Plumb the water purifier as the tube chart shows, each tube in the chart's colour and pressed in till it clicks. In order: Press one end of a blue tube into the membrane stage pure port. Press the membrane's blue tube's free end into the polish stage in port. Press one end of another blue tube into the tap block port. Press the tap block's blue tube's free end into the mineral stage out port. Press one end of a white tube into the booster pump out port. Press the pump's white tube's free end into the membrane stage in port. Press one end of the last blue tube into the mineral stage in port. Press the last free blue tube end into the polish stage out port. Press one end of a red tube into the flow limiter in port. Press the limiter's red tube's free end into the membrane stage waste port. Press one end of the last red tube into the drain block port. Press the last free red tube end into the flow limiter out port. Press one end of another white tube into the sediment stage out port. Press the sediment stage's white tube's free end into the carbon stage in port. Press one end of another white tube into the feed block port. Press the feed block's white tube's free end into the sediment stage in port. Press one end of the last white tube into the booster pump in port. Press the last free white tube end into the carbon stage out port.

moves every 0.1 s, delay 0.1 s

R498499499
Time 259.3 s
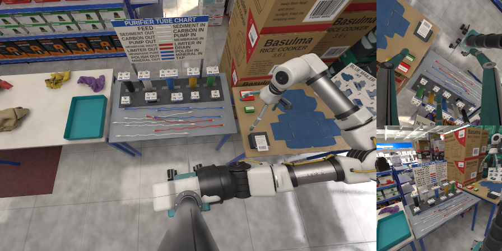C568 R580674337500600500401500484175t500404700i583548700m417548700e630612265

R498500499
R498503499e500505497
R499509499e499507495
R499515499e498511494
R499520499e498517495
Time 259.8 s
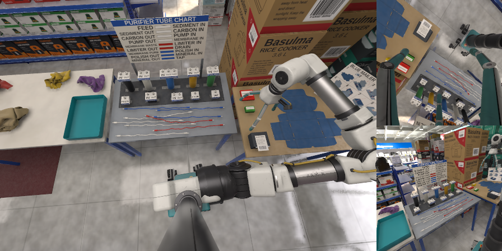C568 R580674337500600500401500484175t500404700i583548700m417548700e630611265

R498525499e499522495
R498531499e500525496
R499531499e500525496
R499527499e500525497
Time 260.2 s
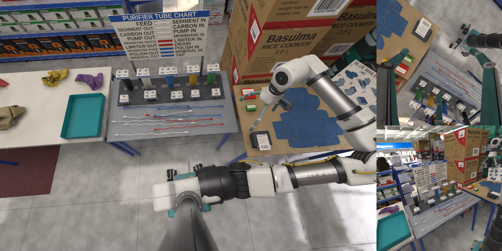C568 R580675337500600500401500484175t500404700i583548700m417548700e629608263

R499525499e500525497
R498523499e500524497
R498523499e499524498
R498524499e499525498
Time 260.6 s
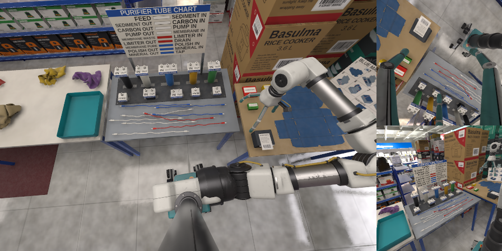C568 R580676336500600500401500484175t500404700i583548700m417548700e629607261

R498524499e499526498
R499526499e500527498
R499524500e500525498
R499523500e500524498
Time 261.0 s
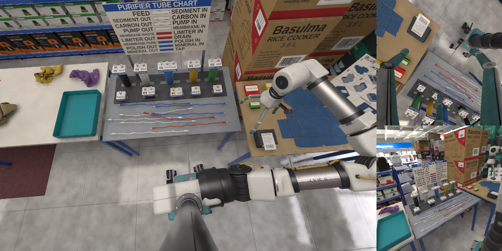C568 R581676333500600500401500484175t500404700i583548700m417548700e628606259

R499521499e499523498
R498522499e499524498
R499524499e499525498
R499524499e499525499
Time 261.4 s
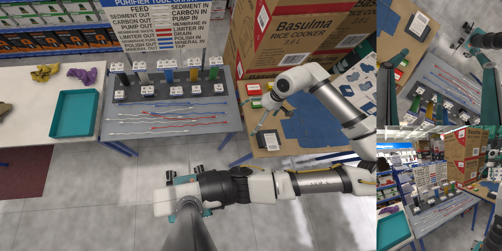C568 R581676331500600500401500484175t500404700i583548700m417548700e628605255

R499523499e499524499
R498522499e499523499
R498521499500500500500e499523499
R499521499e498523499
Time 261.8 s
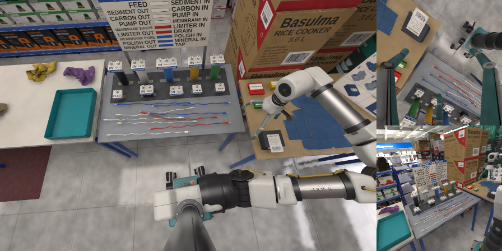C568 R582676326500600500401500484175t500404700i583548700m417548700e629605251

R499522499e498524498
R499523499e498524498
R499523499e497523498
R499522499e497522497
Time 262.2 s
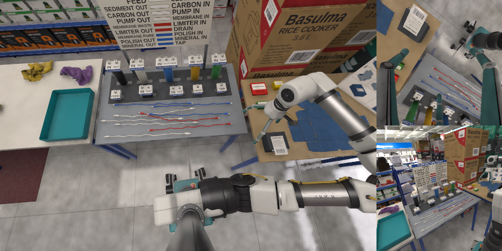C568 R583676321500600499401500484175t500404700i583548700m417548700e629603244

R499522498e496522496
R499520498e495521495
R499516498e494519494
R499510499e495513494
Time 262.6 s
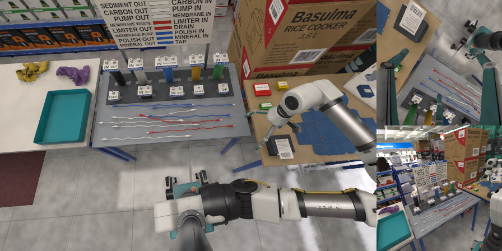C568 R584675313500600499401500484175t500404700i583548700m417548700e628601236

Re496506495
R499501498
hold
hold
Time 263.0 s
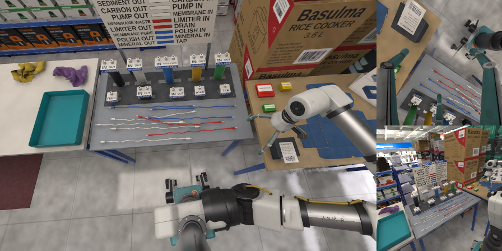C568 R585673307500600500401500484175t500404700i583548700m417548700e627599229

hold
R499514499t500503500i497499500m503499500
R499526499t500509500i492496500m508496500
R499525499t500512500i490494500m510494500
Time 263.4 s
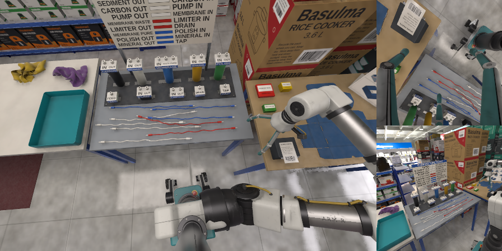C568 R585674307500600499401500484175t500405700i582548700m418548700e627599229

R499515499t500511500i491494500m509494500
Rt500511500i491494500m509494500
Rt500511500i491495500m509495500
Rt500511500i491495500m510495500
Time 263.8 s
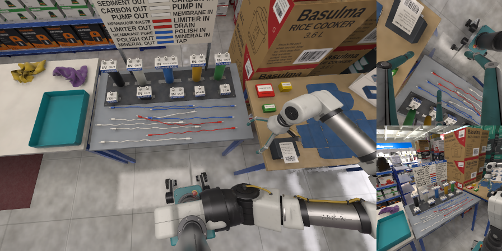C568 R585680307500600499401500484147t500420700i570540700m430540700e628601230

Rt500511500i490495500m510495500
Rt500511500i490495500m510494500
Rt500511500i490494500m509494500
R498498499t500511500i490494500m510494500
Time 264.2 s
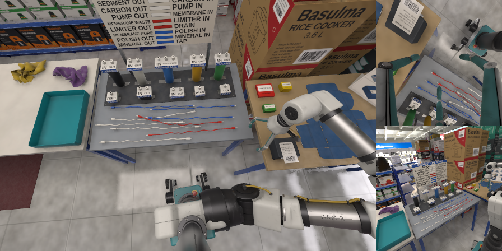C568 R585681307500600499401500484118t500435700i557533700m443533700e628601230

Rt500511500i490494500m510494500
R498498499t500511500i490494500m510494500
Rt500512500i490494500m510494500
Rt500512500i490494500m510494500
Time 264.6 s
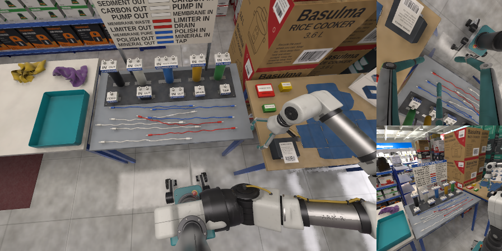C568 R585680307500600499401500484089t500450700i545526700m456525700e628600230

Rt500512500i490494500m511494500
Rt500512500i489494500m511494500
Rt500513500i489494500m511494500 B500498500
Rt500512500i489494500m511494500 B501489500
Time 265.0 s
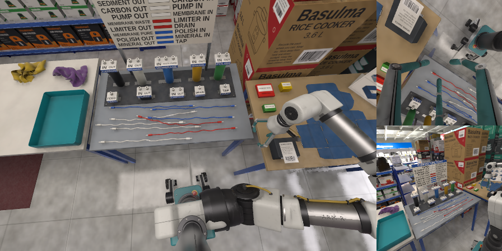C568 R585680307500600499401500484058t500465700i532518700m469518700e628600230

Rt500506500i495497500m505497500 B502476500
R503500500t500503500i495497500m505497500 B502463500
Rt500506498i493496498m507496498 B503453500
Rt500501500i498499500m502499500 B503446500
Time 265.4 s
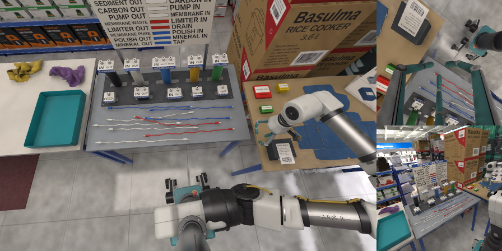C568 R588680308500600499401500484037t500476700i522513700m478513700e633601230

Ri500499500 B504443499
Ri502501501m498501501 B504444499
B503448500
B502455500
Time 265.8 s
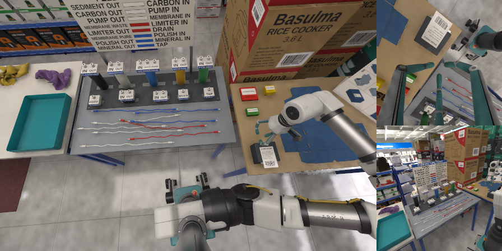C568 R586681307499600499401499484032t500478700i519511699m481511700e629601230

B502464500
B502476500
B501488500
hold
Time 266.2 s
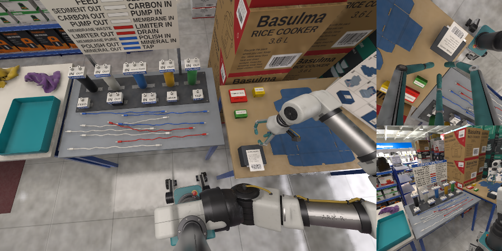C568 R583681307499600499401499484032t500478700i520511700m481511700e625600229

hold
hold
hold
hold
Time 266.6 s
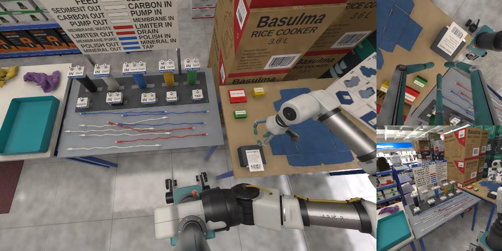C568 R584680307500600499401500484032t500478700i520511700m481511700e628600230

hold
hold
hold
hold
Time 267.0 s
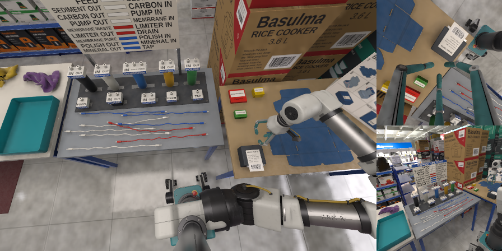C568 R585680307500600499401500484032t500478700i520511700m481511700e628600230

hold
R499499499
R499499500500499500500
R500500501500497501500
R500502502501494502500
R501504503501491503500
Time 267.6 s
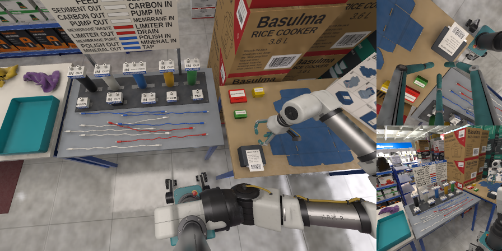C568 R585680307499600499401499483032t500478700i520511700m481511700e629601230

R501505505501489503500
R501506507502486504500
R501507508502484505500
R501509509503481505500
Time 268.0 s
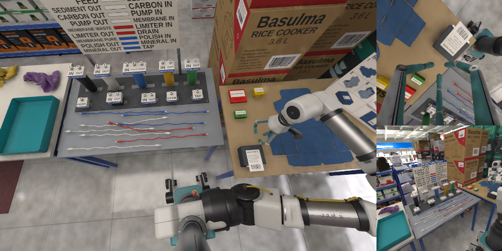C568 R585682309496600500404496472032t500478700i520511700m481511700e631605231

R501511510503478506500
R500513512504475506500
R500514514504473506500e512530509
R498516515505471506500e512533511
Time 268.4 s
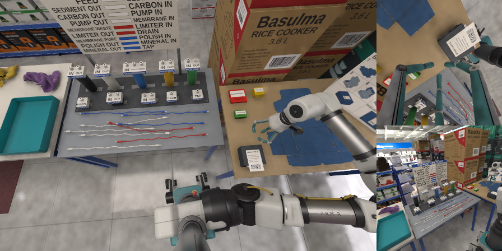C568 R586686313489599501414491449032t500478700i520511700m481511700e634612232

R496518516506469507500e511535514
R494520518507466507500e510536515
R492521519508464506500e508535518
R489522520509462506500e506535522
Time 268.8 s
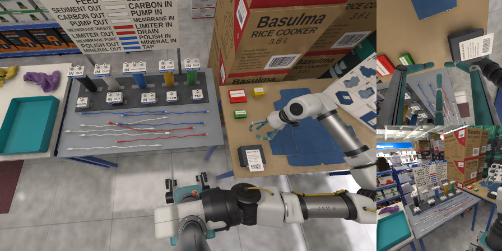C568 R584692319480598502438489423032t500478700i520511700m481511700e638624237

R487523522510460506500e505535523
R484524523511458506500e503534526
R482524524512456505500e501533529
R479525524513455505500e498530532
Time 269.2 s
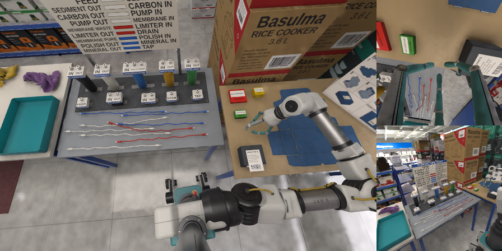C568 R580700326472596501479495402032t500478700i520511700m481511700e640636245

R475524525514453505500e496528533
R473524525515452504500
R471523525515451503500
R469522525516450503500e489523540
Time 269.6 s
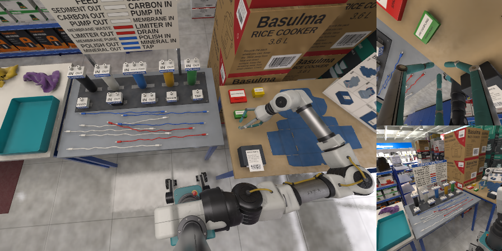C568 R572708334466594499531510406032t500478700i520511700m481511700e639646256

R467521525516450503500e486517542
R466519525516449502500e484513542
R466517525517449501500e482511542
R466516524517449500500e480509542
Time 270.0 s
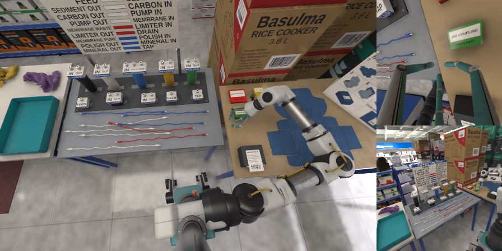C568 R562716342464593495576526441032t500478700i520511700m481511700e634653270

R466514523516450500500e478506542
R467512522516450499500e478502539
R468510522515451498500e476499539
R470509521515451498500e475496537
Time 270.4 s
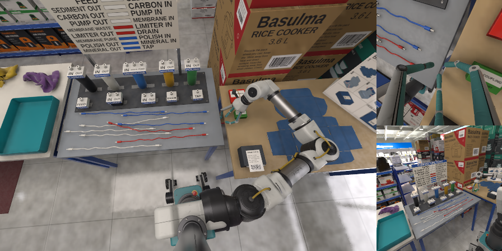C568 R552721350468594492595532498032t500478700i520511700m481511700e627655284

R472507520514453497500e475494535
R474506520513454496500e475493532
R476504519512456495500e475490530
R478502518511458495500e475488528
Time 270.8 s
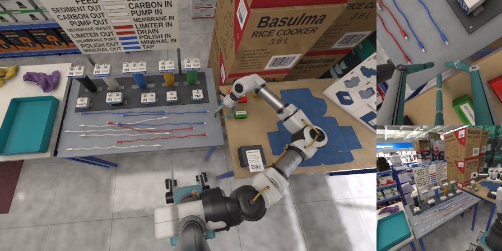C568 R543725357476597492582525552032t500478700i520511700m481511700e619653296

R481500517510461495500e476487525
R483499516509463495500e477487523
R485498515508466494500e478487521
R487498514507468494500e479487519
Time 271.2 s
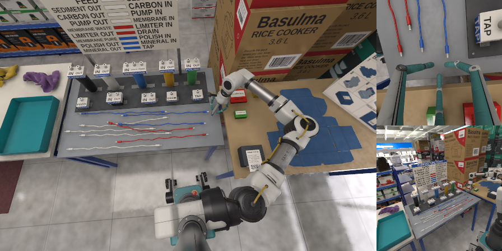C568 R537726364485599493550513586032t500478700i520511700m481511700e611649305

R489497513506471494500e479488517
R491496512505474494500e483490513
R493495510504478495500e485490511
R494496509503481495500e486492510
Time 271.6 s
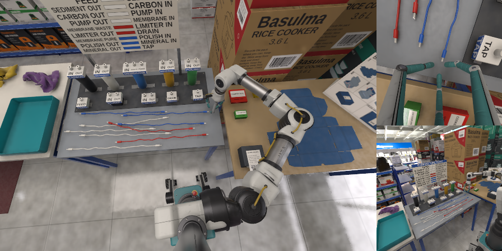C568 R534726369493600497518505598032t500478700i520511700m481511700e605645311

R496496508503484496500e490493507
R496496506502487497500e491494506
R497497504502491497500
hold
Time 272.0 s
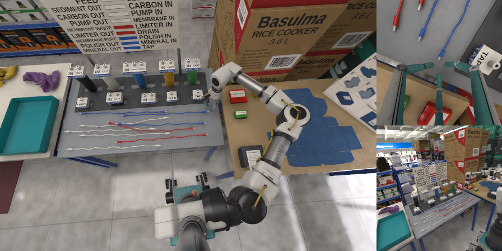C568 R534725372498600499498501600032t500478700i520511700m481511700e601641313

R498498500501497499500
hold
hold
hold
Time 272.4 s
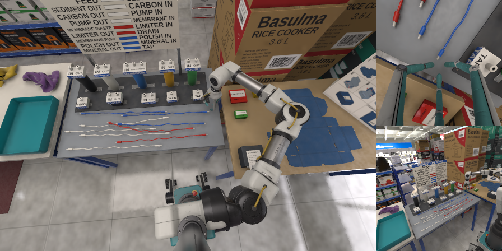C568 R533724373500600500493500600032t500478700i520511700m481511700e600640314

hold
hold
R500499499
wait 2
R486507494500501500500
R473517491500503500500
R471525490
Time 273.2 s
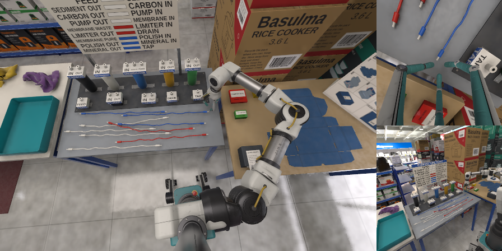C568 R531725372500600500493500600032t500478700i520511700m481511700e599641314

R480528493
R491520496
hold
hold
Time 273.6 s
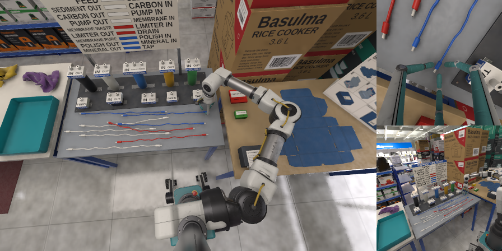C568 R525734370500600500495500600032t500478700i520511700m481511700e595644317

hold
R499499499
hold
R499500499
R499502499
R499504499
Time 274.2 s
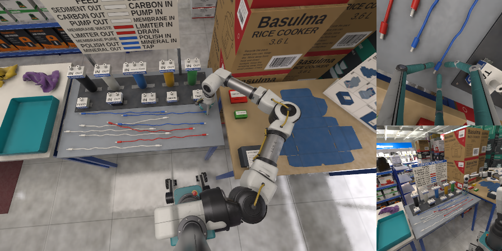C568 R525734370500600500495500600032t500478700i520511700m481511700e595645317

R499505499
R499506499
R500506499
R500506499
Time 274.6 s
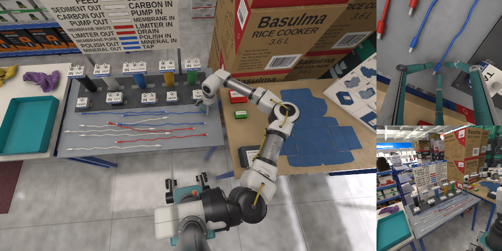C568 R525737370500600500495500600032t500478700i520511700m481511700e595646318

R500505499
R499499499
hold
hold
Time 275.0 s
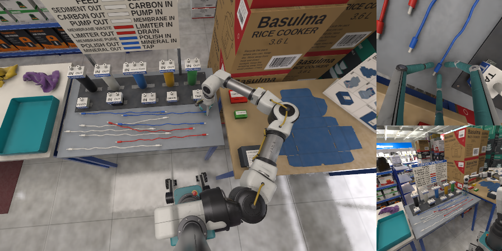C568 R525737371500600500495500600032t500478700i520511700m481511699e595646318

R500499499
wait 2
Rt500503500i497499500m502499500
Rt500506500i495497500m504497500
hold
Rt500506500i496497500m504497500
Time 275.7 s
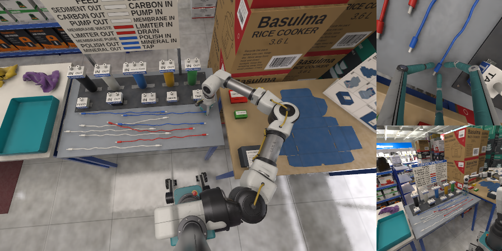C568 R525737370500600500495500600027t500480700i517510700m482510700e595646318

Rt500506500i495497500m504498500
Rt500506500m504498500
Rt500502499i498499499m502499499
Rt500509497i491494496m510493496
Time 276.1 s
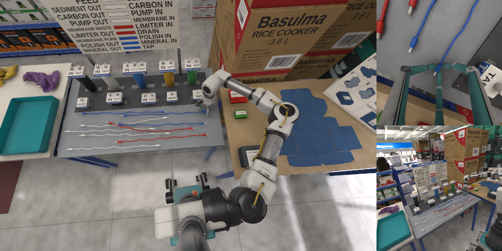C568 R525737370500600500495500600017t500486700i513508700m486508700e595646318

Rt500516493i482488491m519488491
Rt500520492i479486490m523485489
R499498497500500499500t500518493i489490495m516486492
R498497490501500495500t500515495i499491499m505489497
